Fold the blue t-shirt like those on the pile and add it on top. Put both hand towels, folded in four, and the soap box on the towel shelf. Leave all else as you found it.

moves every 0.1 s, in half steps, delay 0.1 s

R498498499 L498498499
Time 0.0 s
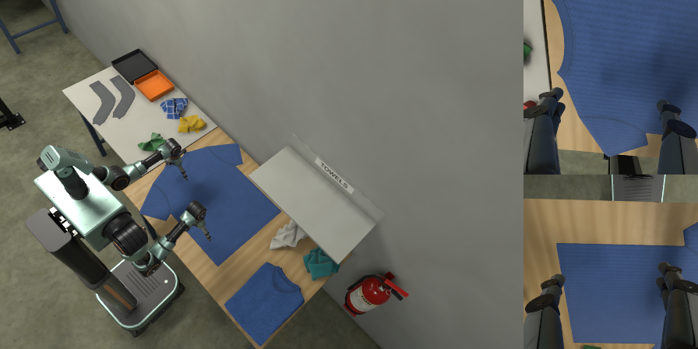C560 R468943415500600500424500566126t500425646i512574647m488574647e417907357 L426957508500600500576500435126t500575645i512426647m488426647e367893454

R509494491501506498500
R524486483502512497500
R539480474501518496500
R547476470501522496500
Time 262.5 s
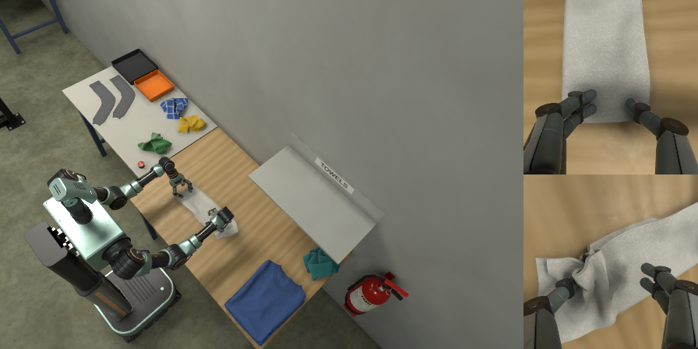C560 R486980441476594524451467581084t500449645i512550646m488550646e443929372 L438983485539588473429510430039t500529645i512472647m488472647e357933446

L486500517t500501501
L483500517
L482500519
L483502517
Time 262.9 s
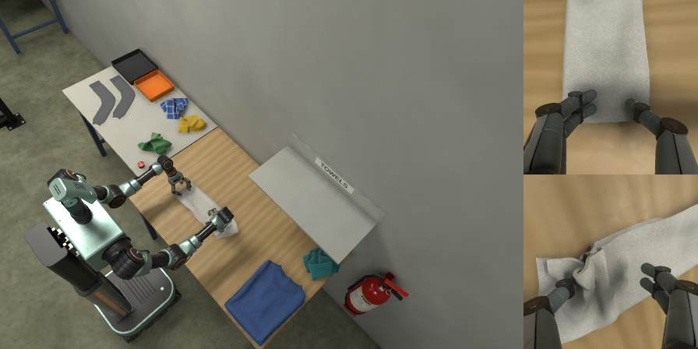C560 R486980441476594524451467581084t500449645i512550646m488550646e443929372 L436983488540588473430510430040t500529646i512472647m488472647e355933448

L483502517500500500500
Rt500498501 L483502517
L482502519
L482500519
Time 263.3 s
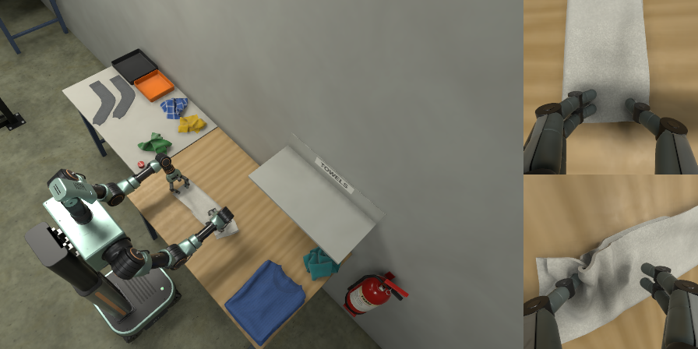C560 R486980441476594524451467581084t500449646i512550646m488550646e443929372 L433983492540588473430510430039t500529646i512472647m488472647e353933451

L483500517
Rt500498500 L483502517t500502500
Rt500497500 L484502518
L484500518
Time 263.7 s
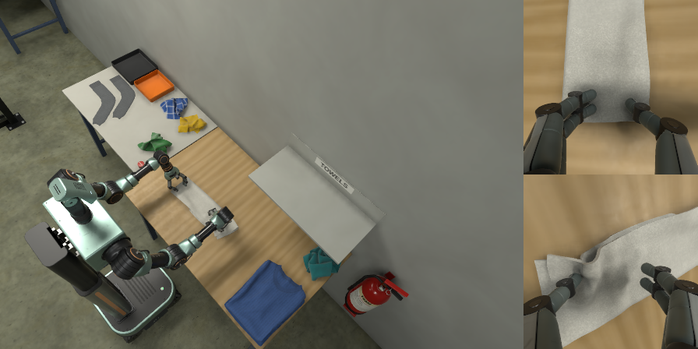C560 R486980441476594524451467581084t500449646i512550646m488550646e443929372 L429983495540588473430510430040t500529646i512472647m488472647e351933454

L482500519t500501500
Rt500497499 L483502517
L483502517
L484500518
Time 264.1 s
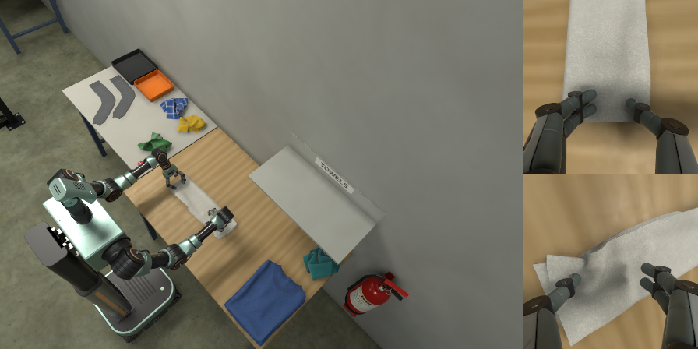C560 R486980441476594524451467581085t500448646i512550646m488550646e443929372 L426983499540588473430510430040t500530645i512472647m488472647e349933456

L482500519
L482500519
L485502514
hold
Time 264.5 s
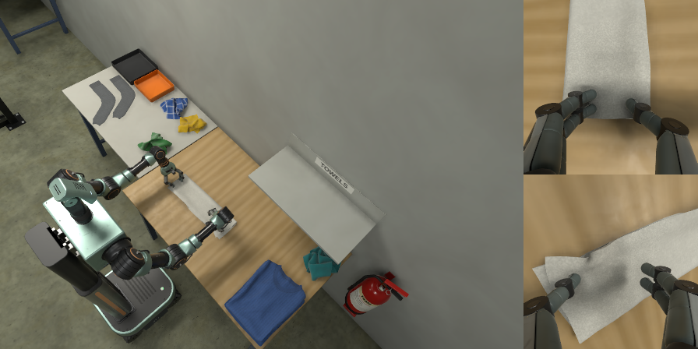C560 R486980441476594524451467581085t500448645i512550646m488550646e443929372 L423983502540588473430510430040t500530645i512472647m488472647e346932459

Rt500498500
Lt500499500
Rt500501500i500498500m500498500 L499498502
R498492499t500504500i500496500m500496500 L499488502
R498482499t500501500i500499500m500499500 L497472500
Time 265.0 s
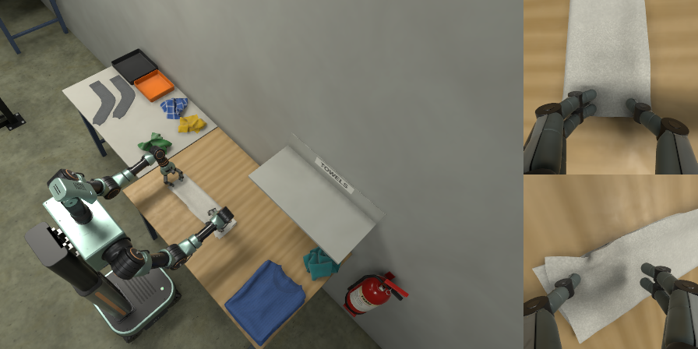C560 R486980441476594524451467581084t500448645i512550646m488550646e443929372 L423983503540588473430510430040t500530645i512472647m488472647e346932460

R498476499498500499500t500504500i500495500m500495500 L496460499508500499500
R500476497 L495456496516502499500
R498478496495502494500t500504500 L492452494524504498500
R500482493491502489500t500501500i500498500m500498500 L486450492530506497500
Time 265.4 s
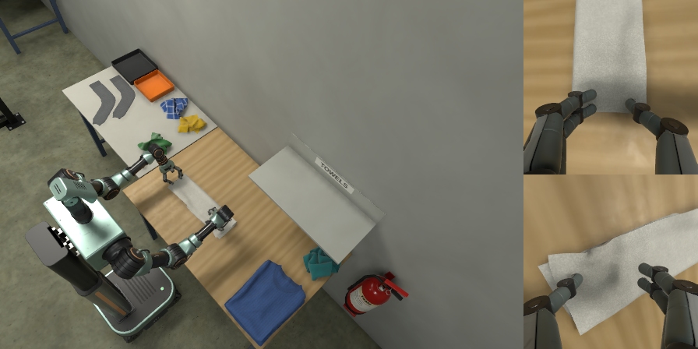C560 R486976441476594523451468581076t500452645i512546646m488545646e443929372 L422976503540589478429514431040t500529645i512472647m488472647e345933458

R500486490487502488500t500513500i500489500m500489500 L474448491534506497500
R502488484483502486500t500501500i500499500m500500501 L463448490537506497500
R504490478483502486500m500501500 L455454487534506497500
R505490472486502485500t500495500i500505500m500505500 L449458488534506497500
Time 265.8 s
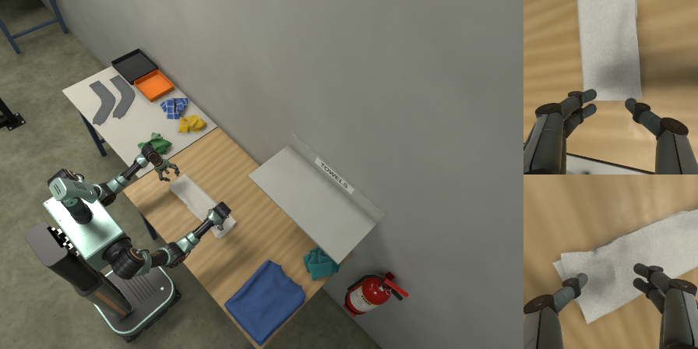C560 R487973439485598515450480584062t500460645i512539647m488539647e440929374 L418966502541591498427531439040t500529645i512472647m488472647e340937450

R505494469488504486500 L447466489531504498500
R505496472488502489500 L449474488528504498500
R505496472490502490500 L451482489524504498500
R506498475491502491500 L456486493521504498500
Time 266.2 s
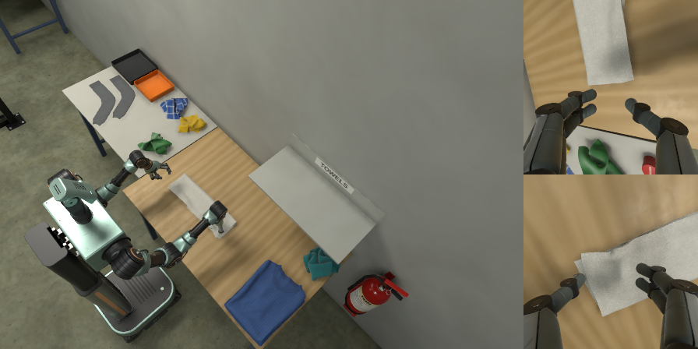C560 R488972433495600506450492587071t500455645i512543647m488544647e437931374 L407958500542589517426545450040t500529645i512472647m488472647e330941441

R503498482494502495500 L470490493513502499500
R500498493497500498500 L486496495
L497500498502500501500
hold
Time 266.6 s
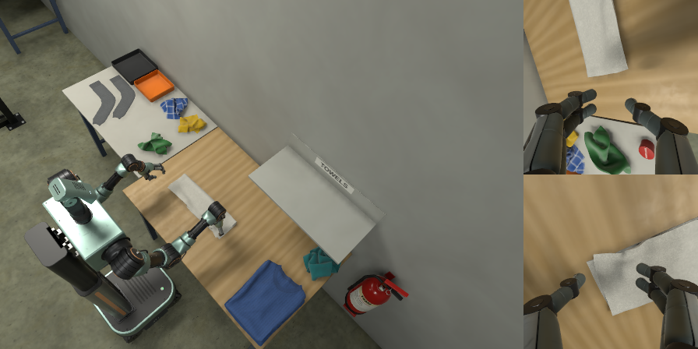C560 R489972430499600501451498587071t500455645i512544647m488544647e436932373 L401956499544586525425550457040t500529645i512472647m488472647e322942437

hold
hold
B500500506
B500500520
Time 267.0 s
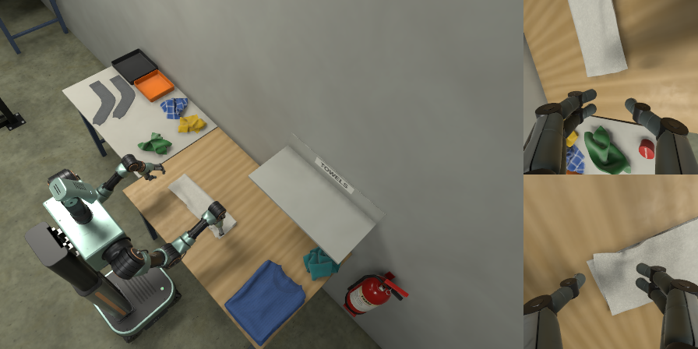C560 R490972430499600501451499587071t500455645i512544647m488544647e436932373 L401957499543586526425550457040t500529645i512472647m488472647e322942436

B500500538
B500500553
L497498500 B500500562
B500500567
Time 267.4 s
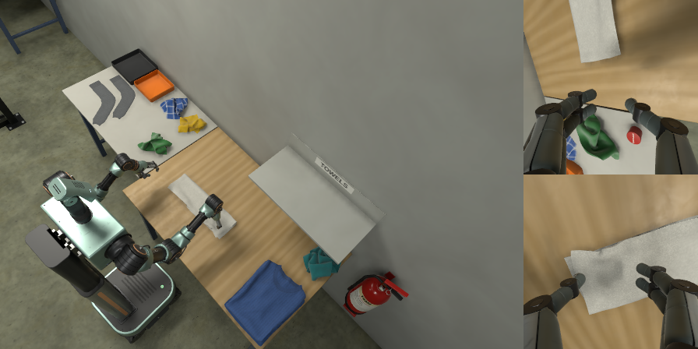C560 R483972442499600501443498582071t500455645i512544647m488544647e435932381 L389957503540587530430550450040t500529645i512472647m488472647e317942433

B500500563
B500501556
B500501542
B500500524
